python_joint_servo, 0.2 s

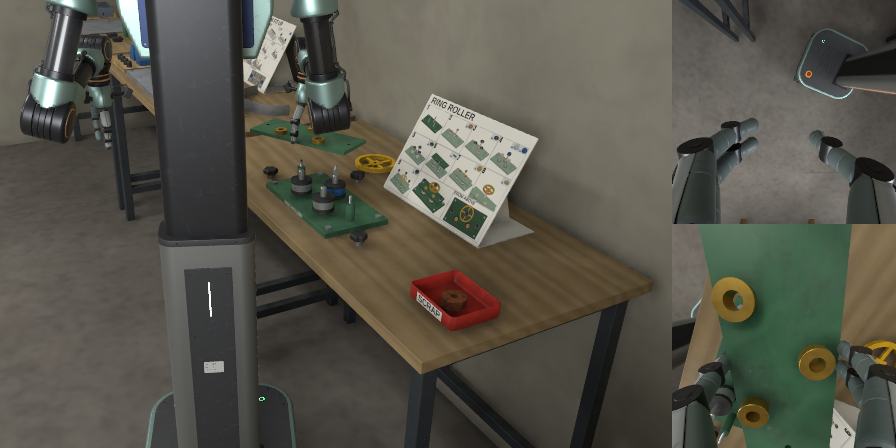R joints -7 9 117 10 -109 44, 371 -271 1020, 0 0 -100, 77 -64 0, 114, tips 0 -67 146, 12 64 147, -12 64 147. L joints -23 16 134 15 -109 31, 284 271 1041, 0 0 -100, -95 -33 0, 55, tips 0 37 145, 12 -35 147, -12 -36 147. Torso joints 945. Base. Camera -1536 -80 1687, 88 -13 -45, -13 -99 3
right.servo_j([-0.123, 0.163, 2.043, 0.172, -1.907, 0.771])
right.gripper.move(0.114)
right.move_thumb(0.000, -0.067, 0.146)
right.move_index(0.012, 0.064, 0.147)
right.move_middle(-0.012, 0.064, 0.147)
left.servo_j([-0.396, 0.276, 2.330, 0.270, -1.905, 0.534])
left.gripper.move(0.055)
left.move_thumb(0.000, 0.037, 0.145)
left.move_index(0.012, -0.035, 0.147)
left.move_middle(-0.012, -0.036, 0.147)
torso.move(0.945)
base.move(0.000, 0.000, 0.000)

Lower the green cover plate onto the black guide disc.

right.servo_j([-0.236, 0.224, 2.139, 0.222, -1.890, 0.930])
right.gripper.move(0.099)
right.move_thumb(0.000, -0.037, 0.148)
right.move_index(0.012, 0.041, 0.149)
right.move_middle(-0.012, 0.040, 0.149)
left.servo_j([-0.398, 0.280, 2.330, 0.273, -1.902, 0.535])
left.gripper.move(0.056)
left.move_thumb(0.000, 0.038, 0.145)
left.move_index(0.012, -0.036, 0.147)
